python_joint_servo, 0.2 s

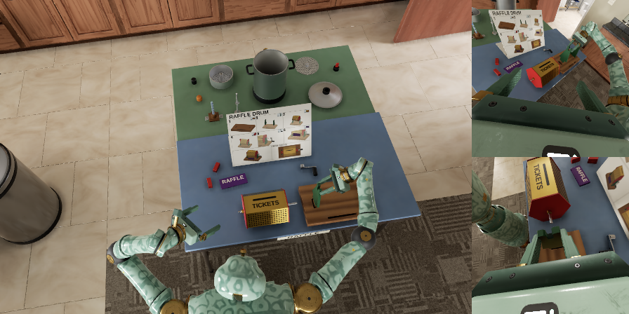R joints 120 59 -99 52 -84 125 -136, 581 -415 213, -1 72 -70, 100 2 0, 39. L joints 113 42 -32 127 -116 103 14, 420 90 444, 50 -72 -48, -77 -63 14, 110. Torso joints 173. Base. Camera -75 -14 1758, 49 -2 -87, -12 -99 -4
right.servo_j([2.097, 1.035, -1.732, 0.902, -1.470, 2.189, -2.381])
right.gripper.move(0.039)
left.servo_j([1.964, 0.727, -0.553, 2.224, -2.017, 1.804, 0.249])
left.gripper.move(0.110)
torso.move(0.173)
base.move(0.000, 0.000, 0.000)

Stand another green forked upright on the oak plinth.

right.servo_j([2.055, 1.050, -1.719, 0.926, -1.448, 2.141, -2.370])
right.gripper.move(0.000)
